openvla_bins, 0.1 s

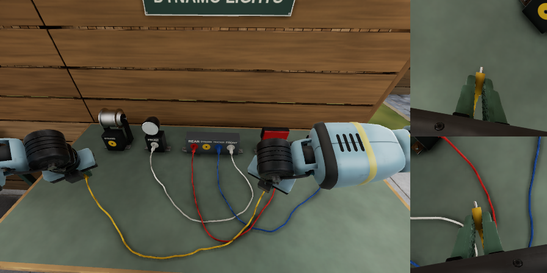R 198 145 538, 26 47 84, 79 39 -46, 12. L -391 123 562, -21 45 87, 85 -35 39, 11. Base. Camera 540, 0 -76 -65

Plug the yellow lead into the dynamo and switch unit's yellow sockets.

112 118 139 129 115 117 0 122 119 138 128 141 139 0 128 128 128
